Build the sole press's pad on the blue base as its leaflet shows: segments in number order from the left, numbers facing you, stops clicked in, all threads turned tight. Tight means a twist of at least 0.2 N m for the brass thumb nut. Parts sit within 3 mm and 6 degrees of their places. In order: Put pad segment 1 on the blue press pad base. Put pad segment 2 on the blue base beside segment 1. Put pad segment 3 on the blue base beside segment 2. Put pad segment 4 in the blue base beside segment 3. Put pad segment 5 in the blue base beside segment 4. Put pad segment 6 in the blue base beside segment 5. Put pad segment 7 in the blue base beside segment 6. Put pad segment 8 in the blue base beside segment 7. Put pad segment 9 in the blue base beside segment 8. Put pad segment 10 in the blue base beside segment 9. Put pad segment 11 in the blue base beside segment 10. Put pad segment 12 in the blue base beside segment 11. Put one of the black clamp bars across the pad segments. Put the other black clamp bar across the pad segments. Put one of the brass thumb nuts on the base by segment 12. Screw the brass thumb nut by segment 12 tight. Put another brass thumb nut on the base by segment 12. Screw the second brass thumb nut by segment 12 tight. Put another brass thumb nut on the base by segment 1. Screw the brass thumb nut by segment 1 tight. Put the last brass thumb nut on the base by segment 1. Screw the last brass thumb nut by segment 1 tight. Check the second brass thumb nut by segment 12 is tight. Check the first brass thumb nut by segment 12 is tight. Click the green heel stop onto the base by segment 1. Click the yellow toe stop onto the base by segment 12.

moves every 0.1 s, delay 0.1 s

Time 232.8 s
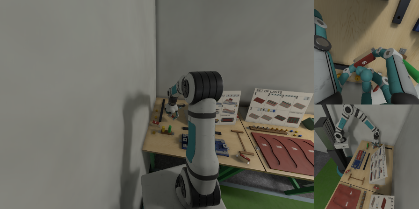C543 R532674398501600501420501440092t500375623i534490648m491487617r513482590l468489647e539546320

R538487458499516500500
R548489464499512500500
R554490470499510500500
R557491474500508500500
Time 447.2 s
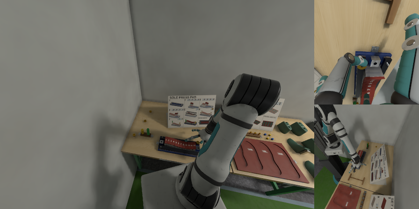C543 R587694350483598489418480446146t500492638i612464629m569595629r431595629l390465630e568546313

R484499494t500487507
R493499479t500491505
R502499479t500495503
R505502476t500499500
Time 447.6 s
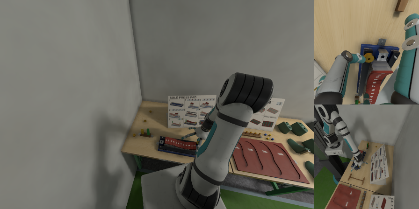C543 R581694352484598490418481445155t500479643i612464629m569595629r431595629l390465630e565545313

R503503474t500507496
R505505483t500511494
R514504504t500515492
R512501522t500509495
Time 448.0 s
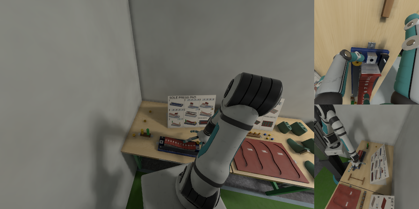C543 R583694346484598490418481446154t500481642i612464629m569595629r431595629l390465630e566544310

R492500530t500498502
R481499519t500492506
R484499494t500491506
R494499479t500494504
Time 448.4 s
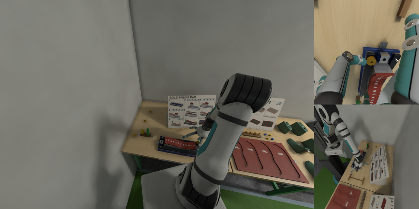C543 R582694355484598488418480446151t500485640i612464629m569595629r431595629l390465630e566547315

R502499480
R504501478t500505497
R502501476t500512494
R506500487t500517493
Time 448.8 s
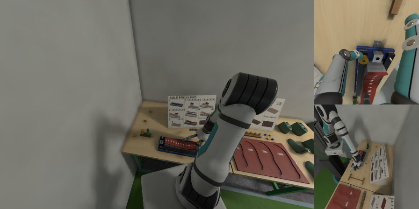C543 R582694348484598490418481445158t500471647i612464629m569595629r431595629l390465630e566544311

R515500506t500520491
R512500522t500513492
R493499530t500499500
R483498525t500490505
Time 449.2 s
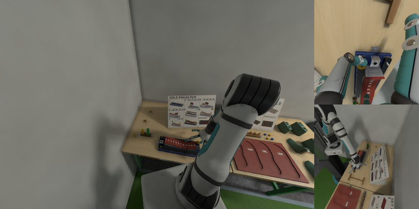C543 R587694350483598489418480446147t500491638i612464629m569595629r431595629l390465630e568546313

R489498512t500489507
Rt500492505
hold
Rt500497501
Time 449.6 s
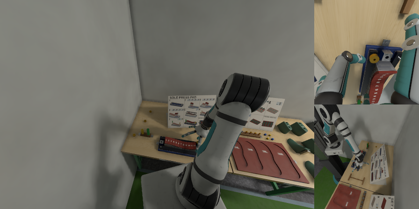C543 R582694357484598489418480446153t500481643i612464629m569595629r431595629l390465630e566547316

hold
R500498499t500499500
R500491499t500501500
R500484499
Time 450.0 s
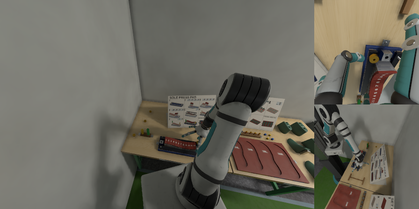C543 R582693357483598489418480446155t500479644i612464629m569595629r431595629l390465630e566547316

R500482499
R500485499
R500491500
hold
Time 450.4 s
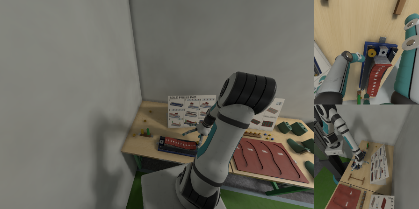C543 R582687357484598489418480446154t500480644i612464629m569595629r431595629l390465630e564543311

hold
hold
Rt500496499m497496504r503496503
Rm491489510r509488510
Rm491488510r509488510
